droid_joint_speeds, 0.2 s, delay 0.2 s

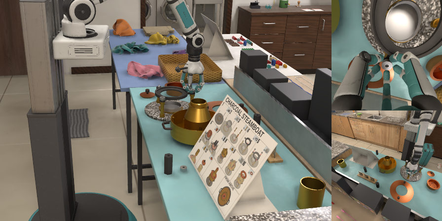R joints -22 57 93 0 30 -46, 575 211 121, 0 0 -100, 38 93 0, 34, tips 0 -26 147, 23 -8 146, 15 20 146, -15 20 147, -24 -8 147. Torso joints 860. Base. Camera 325 -1762 847, 5 92 -39, 100 -5 2

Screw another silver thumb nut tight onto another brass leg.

[0.01, 0.00, -0.01, -0.01, 0.01, -1.98, 0.78, 0.000, 0.000, 0.000, 0.000, 0.000, 0.000, 0.000, 0.000, 0.000, 0.000, 0.000, 0.000, 0.000, 0.000, 0.000, 0.000, 0.000, 0.000, 0.00]
